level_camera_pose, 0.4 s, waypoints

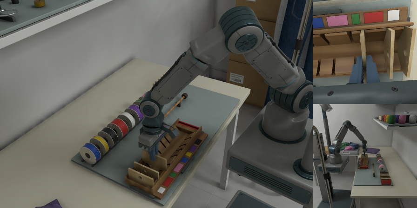R -24 804 839, 0 100 0, -53 0 -85, 5. Base. Camera 897, -1 57 82, 100 2 0
R494701460500600500447500415005 B500500500

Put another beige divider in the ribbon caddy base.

R494705460500600500447500415000
